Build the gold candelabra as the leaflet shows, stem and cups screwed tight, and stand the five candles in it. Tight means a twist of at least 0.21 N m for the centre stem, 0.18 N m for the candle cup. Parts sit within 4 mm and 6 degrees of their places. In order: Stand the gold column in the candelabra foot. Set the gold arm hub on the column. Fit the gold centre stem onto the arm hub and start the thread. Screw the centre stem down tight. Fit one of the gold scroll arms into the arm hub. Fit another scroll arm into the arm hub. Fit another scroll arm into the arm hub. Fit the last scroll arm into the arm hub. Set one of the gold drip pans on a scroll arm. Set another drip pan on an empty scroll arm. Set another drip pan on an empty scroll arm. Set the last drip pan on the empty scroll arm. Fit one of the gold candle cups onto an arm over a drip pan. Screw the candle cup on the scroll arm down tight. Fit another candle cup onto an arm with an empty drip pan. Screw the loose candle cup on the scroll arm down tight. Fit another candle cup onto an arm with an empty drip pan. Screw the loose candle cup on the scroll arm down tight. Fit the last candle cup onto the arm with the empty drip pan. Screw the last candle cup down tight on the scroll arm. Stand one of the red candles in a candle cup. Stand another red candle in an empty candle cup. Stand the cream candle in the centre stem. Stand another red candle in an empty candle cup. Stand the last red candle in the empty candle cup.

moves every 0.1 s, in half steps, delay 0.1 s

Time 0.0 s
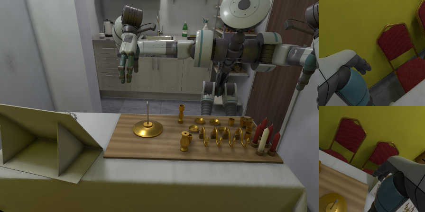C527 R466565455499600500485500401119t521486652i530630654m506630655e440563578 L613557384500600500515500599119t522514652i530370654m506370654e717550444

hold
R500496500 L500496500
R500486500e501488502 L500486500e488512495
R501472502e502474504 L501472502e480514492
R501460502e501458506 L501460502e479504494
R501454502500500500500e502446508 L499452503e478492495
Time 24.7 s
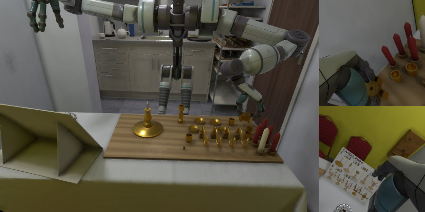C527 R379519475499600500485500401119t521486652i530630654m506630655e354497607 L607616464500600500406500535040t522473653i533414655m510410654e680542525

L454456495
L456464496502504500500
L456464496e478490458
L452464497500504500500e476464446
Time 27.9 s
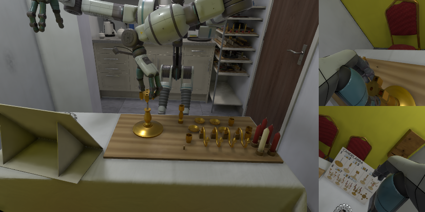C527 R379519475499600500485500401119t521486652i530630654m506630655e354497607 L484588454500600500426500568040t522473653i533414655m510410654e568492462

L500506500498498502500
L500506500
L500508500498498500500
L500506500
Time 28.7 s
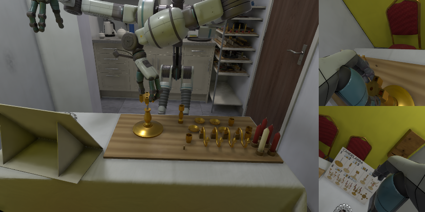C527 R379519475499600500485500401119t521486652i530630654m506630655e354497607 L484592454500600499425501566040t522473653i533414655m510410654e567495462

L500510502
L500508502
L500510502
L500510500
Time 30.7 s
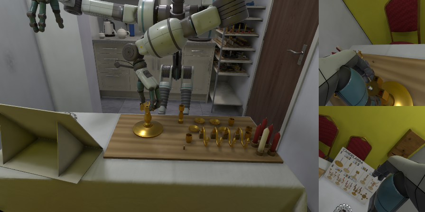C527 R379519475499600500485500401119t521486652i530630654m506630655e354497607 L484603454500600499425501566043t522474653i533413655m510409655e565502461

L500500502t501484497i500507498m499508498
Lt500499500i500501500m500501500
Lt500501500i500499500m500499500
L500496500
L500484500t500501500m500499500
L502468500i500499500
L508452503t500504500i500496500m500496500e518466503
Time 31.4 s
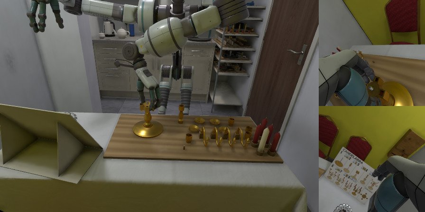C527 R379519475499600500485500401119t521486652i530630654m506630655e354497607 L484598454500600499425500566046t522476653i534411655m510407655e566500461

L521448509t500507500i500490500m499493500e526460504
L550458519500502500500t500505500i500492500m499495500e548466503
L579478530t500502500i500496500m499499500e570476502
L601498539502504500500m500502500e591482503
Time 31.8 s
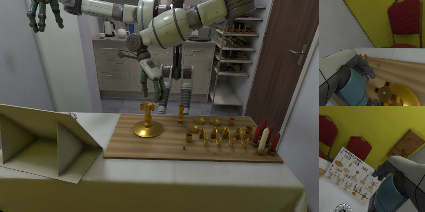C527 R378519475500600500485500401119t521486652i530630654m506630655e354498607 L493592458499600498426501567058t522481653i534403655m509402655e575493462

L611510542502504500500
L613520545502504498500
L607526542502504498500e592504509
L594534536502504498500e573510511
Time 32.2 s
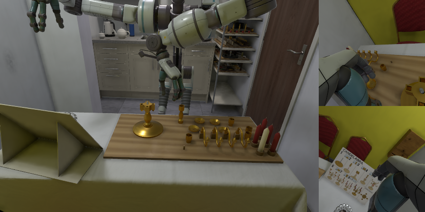C527 R379519475499600500485500401119t521486652i530630654m506630655e354498607 L515595466499600499428500569057t522481653i534403655m509404655e594493463

L575540529e555516508
L546538519
L521534509
L506520503
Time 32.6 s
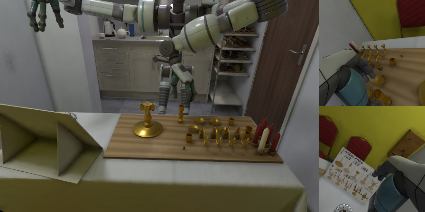C527 R379519475499600500485500401119t521486652i530630654m506630655e354497607 L526602470499600500429500570057t522481653i534403655m509404655e602497464

hold
hold
L500500500
hold
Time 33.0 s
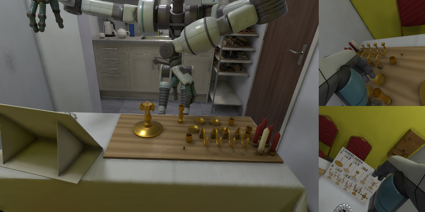C527 R379519475499600500485500401119t521486652i530630654m506630655e354497607 L526603470500600500429500570057t522481653i534403655m509404655e602497464

L500508500t500496500i500504500m500504500
L500518502500502500500t500495500i500505500m500505500
L501532504t500495500i500506500m500505500
L501540504t500496500i500506500m500505500
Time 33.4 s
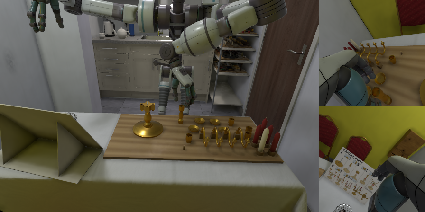C527 R379519475499600500485500401119t521486652i530630654m506630655e354497607 L526606471500600500429500571048t522477653i534408655m509408655e602500463

L502538502500500498500t500496500i500506500m500505500e485520494
L500528500t500496500i500506500m500505500
L500516500500500500500t500496500i500506500m500505500
Lt500496500i500506500m500505500
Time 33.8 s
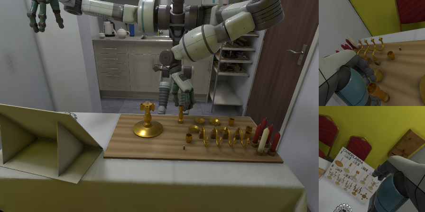C527 R379519475499600500485500401119t521486652i530630654m506630655e354497607 L526612471500600500429500571036t522472653i534416655m509415655e600503463

Lt499496500i500506500m500505500
Lt499495500i500506500m500505500
Lt500495500i500506500m500505500
Lt500495500i500502500m500505500
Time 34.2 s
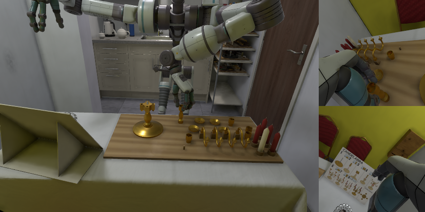C527 R379519475499600500485500401119t521486652i530630654m506630655e354497607 L526613471500600500429500571024t521467653i534423655m509421655e600503463

Lt500495500m500506500
Lt500500499i500500499m500506500
Lt501490498i499508498m499504498
Lt502481495i498512497m499507496
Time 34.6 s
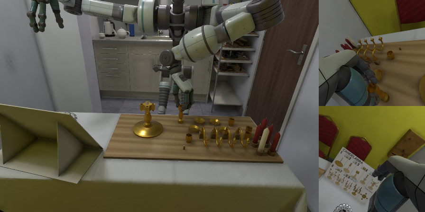C527 R379519475499600500485500401119t521486652i530630654m506630655e354497607 L526613471500600500429500571020t522465653i534424655m509425655e600503463

Li499510497
Lt501479494i498511496m500508496
hold
Lt502480494
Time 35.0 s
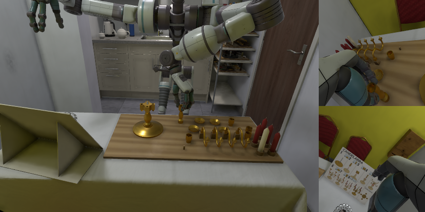C527 R379519475499600500485500401119t521486652i530630654m506630655e354497607 L526613471500600500429500571019t521464653i534425655m509425654e600503463

hold
L500498500
L498482500
L498460500
L490426497t502479494i498512496m499509496e511450508
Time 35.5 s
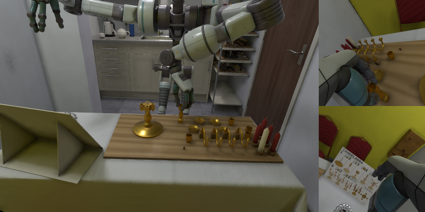C527 R379519475499600500485500401119t521486652i530630654m506630655e354497607 L526609471500600500429500571019t521464653i534424655m509425654e601501463

L481402493e505434511
L456388483500498500500t503476493i498513496m499510496e484430510
L431390474t503474491i498514495m499511495e459436504
Re500500502 L410402467502496498500t503472491i498515495m499512495e437446501
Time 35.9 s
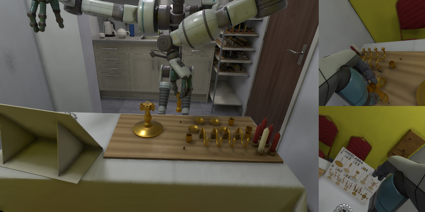C527 R379518475499600500485500401119t521486652i530630654m506630655e354497607 L518589468500600499429500570018t521463653i534424655m509425654e598488465

L400418463t503473491e427458500
L393422458500498500500e407430511
L391430458e401428516
L397440461498498502500e407448515
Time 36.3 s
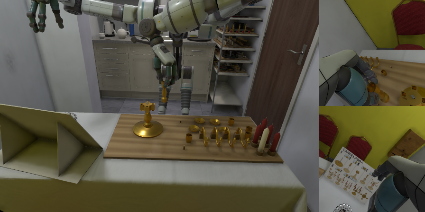C527 R379519474499600500485500401119t521486652i530630654m506630655e354497607 L497573460501600500427500569018t521463653i534424655m508425654e580476466

L408458468500498500500
L435482474
L460504482
L485510492
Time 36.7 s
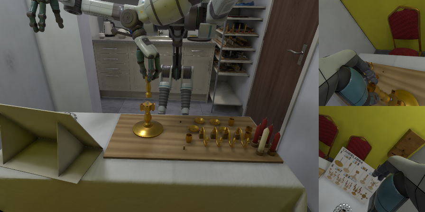C527 R378519475499600500485500401119t521486652i530630654m506630655e354497607 L483569455501600501427500568018t521463653i534424655m508425654e568475467

hold
hold
hold
hold
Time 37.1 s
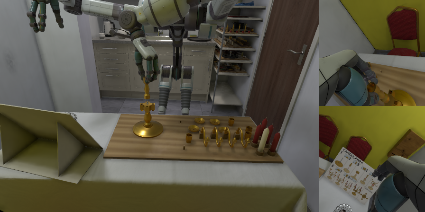C527 R379519475499600500485500401119t521486652i530630654m506630655e354497607 L483569455501600501427500568018t521463653i534424655m508425654e567476467

L500502500
L500504500498500502500
L502506500
L502506502498498502500
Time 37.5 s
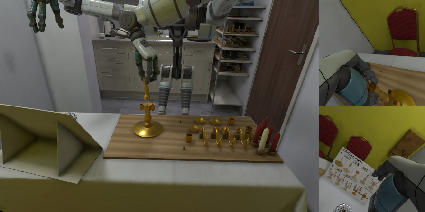C527 R379519475499600500485500401119t521486652i530630654m506630655e354497607 L482570455500600500427500568018t521463653i534424655m508425654e568476467

L502508500i497516494
L502508500
L500508500
L500508500
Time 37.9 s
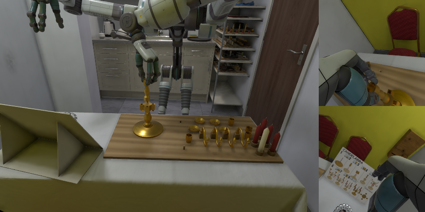C527 R379519475499600500485500401119t521486652i530630654m506630655e354497607 L483572455499600499426500568018t521463653i534425655m508425654e568477466

L500508500
L500508500
L500510502
L500512502
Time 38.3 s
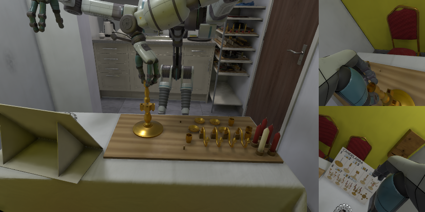C527 R379519475499600500485500401119t521486652i530630654m506630655e354497607 L483574455500600499426500568018t521463653i534425655m508425654e567479466

L500510500
L500504500
hold
hold
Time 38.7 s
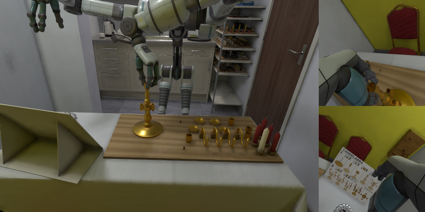C527 R379519475499600500485500401119t521486652i530630654m506630655e354497607 L483576455500600499426500568018t521463653i534424655m508425654e567480466

hold
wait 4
L498498502500514500500
L498498502500534498500
L498498502502568498500e548482503
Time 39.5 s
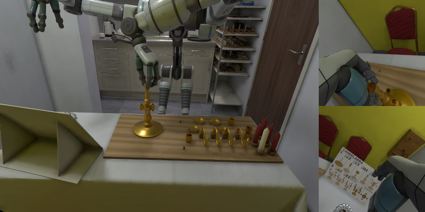C527 R379519475499600500485500401119t521486652i530630654m506630655e354497607 L483576455501600499437501578018t521463653i534424655m508425654e569479466

L500498500502598500500
L500498502500616502500e610480508
L500498502500620502500e620490511
L500498502500620502500e629500515
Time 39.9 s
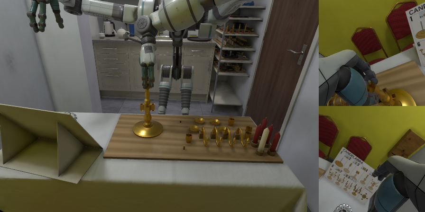C527 R379519475499600500485500401119t521486652i530630654m506630655e354498607 L483576454501600499500501600018t520463653i534425655m508425655e587475467

L500498502502618502500e629512517
L500498502502608502500e608506520
L500500502502596502500
L500500502502584502500e554490518
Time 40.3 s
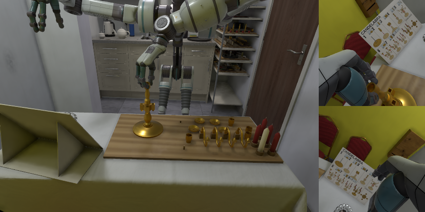C527 R379519475499600500485500401119t521486652i530630654m506630655e354498607 L483576454502600499568500573018t520463653i534425655m508425655e607476470

L500498502504568503500e524472518
L500500502504554503500i497517494m500512494e504466515
L500500500502546502500
L500498500502544500500
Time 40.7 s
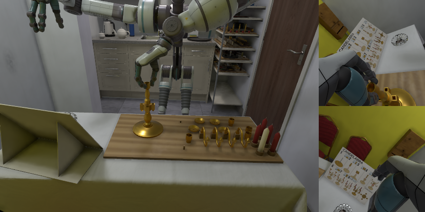C527 R379519475499600500485500401119t521486652i530630654m506630655e354497607 L483576454500600499592500539018t520463653i534425655m508425654e609471473

L500498500502544500500e498500500
L500500500500546500500
L498500500500548500500
L500500500502548500500
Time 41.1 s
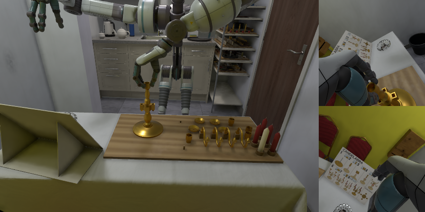C527 R379519475499600500485500401119t521486652i530630654m506630655e354497607 L483576454500600499600500509018t520463653i534425655m508425654e612477471

L500500500502548500500e517590478
L500500502500552500500
L498500502500564500500e485584478
L498500500500576498500
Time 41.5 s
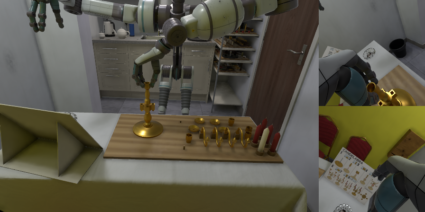C527 R379519475499600500485500401119t521486652i530630654m506630655e354497607 L483576454500600499594500465018t520464653i534425655m508425654e613494467

L498500500500590498500e443572474
L498500500500604498500e417554474
L498500502500614498500
L498502502501618496500t505473491m500511495e378528476
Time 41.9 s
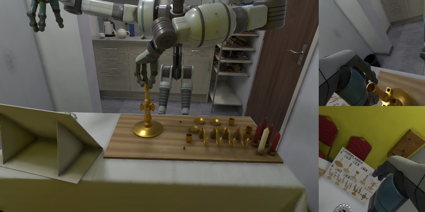C527 R379519475499600500485500401119t521486652i530630654m506630655e354496607 L483576454499600499556500417018t520463653i534425655m508425654e599507462

L498500502501620496500e375508484
L496500501499620496500
L498500502499620496500e383492497
L498500502497620495500e393476503
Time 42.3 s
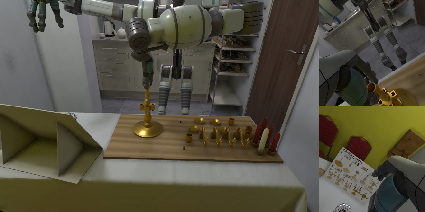C527 R379519475499600500485500401119t521486652i530630654m506630655e354497607 L483576454498600501477500403018t522464653i535425655m509425654e577509460

L498500502497620495500e404446508
L498500502495620495500e424442511
L498500502497604495500e444442512
L498498500497562495500i496518493m499510496
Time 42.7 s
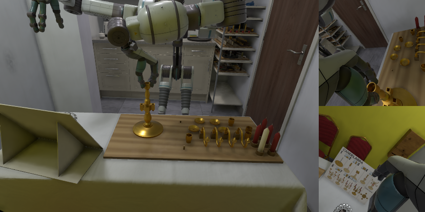C527 R379519475499600500485500401119t521486652i530630654m506630655e354497607 L483576455499600501415500448018t523463653i535424655m509425654e563500462

hold
L500500500
hold
L500498500500500500500
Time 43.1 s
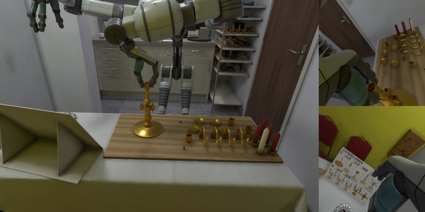C527 R379519475499600500485500401119t521486652i530630654m506630655e354497607 L483576455500600501410500456018t523463653i534424655m509425654e561498462

hold
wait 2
Lt501475492i497517494m500509496
L498500500496498499500t501488497i498508497m500504498
Lt501500500i499500500m499500500
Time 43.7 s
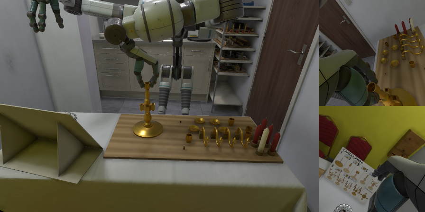C527 R379519475499600500485500401119t521486652i530630654m506630655e354497607 L483576455500600502410501457018t522464653i534424655m509425654e561498462

L500500500496494499500t500501500i500499500m499500500
L500502498496486499500m500499500
L500502498498460500500t500501500i500500499e510508497
L500502498500434500500i500499500m500498500
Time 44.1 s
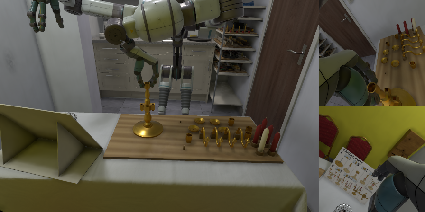C527 R379519475499600500485500401119t521486652i530630654m506630655e354497607 L483576455500600500413500450022t522466653i534422655m509423655e562499462

L503500496500408500500t500505500i500495500m500494500e539516494
L503502496500394500500t499504500i499493500m500494500e559512494
L503500496500386502500t499502500
L504500499500384502500t499498500i500499500e598510496
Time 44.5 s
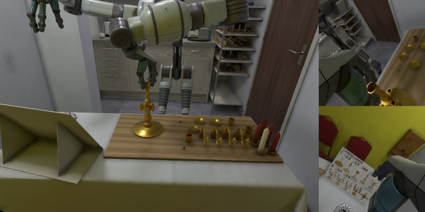C527 R379519475499600500485500401119t521486652i530630654m506630655e354497607 L482576455501600499460500408032t522470653i534416655m509418655e572501461

L504500499500384502500e609500502
L504498499500384502500e616488509
L502496498499386504500e617480515
L504500499499386504500e618466523
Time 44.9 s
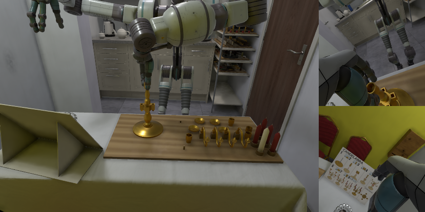C527 R379519475499600500485500401119t521486652i530630654m506630655e354498607 L483576454502600499537498407030t521467653i534416655m509417655e593499462

L504500499499386506500e607450530
L502494498499390506500
Re502494502 L502496502499404506500e558414535
L501500504499420506500
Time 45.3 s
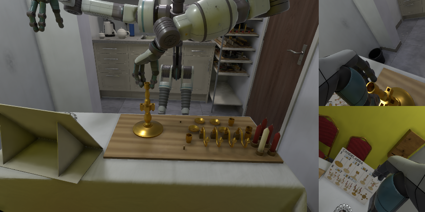C527 R379519475499600500485500401119t521486652i530630654m506630655e354497607 L483576454502600500594498465030t521467653i534416655m509417655e608486468

L500500502497428504500e488376539
L500496500497444504500e466374540
L502496500498466502500
L504500501500482502500
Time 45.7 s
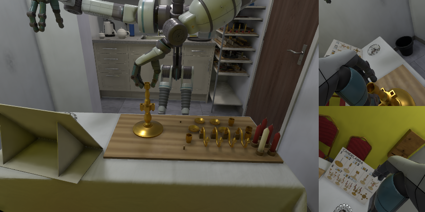C527 R379519475499600500485500401119t521486652i530630654m506630655e354496607 L483576455500600500600500502030t521467653i534416655m509417655e604465474

L502498498500486500500
L502500498500488500500
L500500500498488500500e476462515
L500500500498488500500
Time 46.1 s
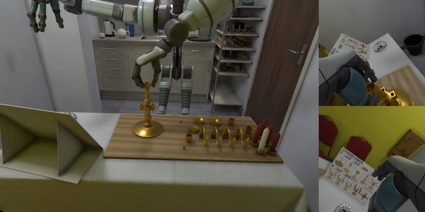C527 R379519475499600500485500401119t521486652i530630654m506630655e354496607 L483576454500600500599500513030t521467653i534416655m509417655e600458477

L498498502498488500500
L500500500500488500500e469462518
L500500500500488500500
L500502500500488500500e461460521
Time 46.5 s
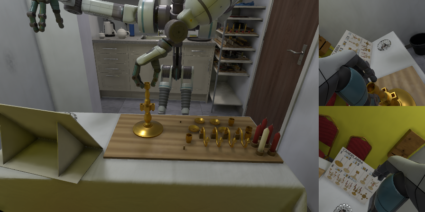C527 R379519475499600500485500401119t521486652i530630654m506630655e354497607 L483576455500600500598500521030t521467653i534416655m509417655e594450480

L500498500500488500500
L502500500500488500500e452456525
L502500498498488500500e456462524
L500500500498488500500e463468521
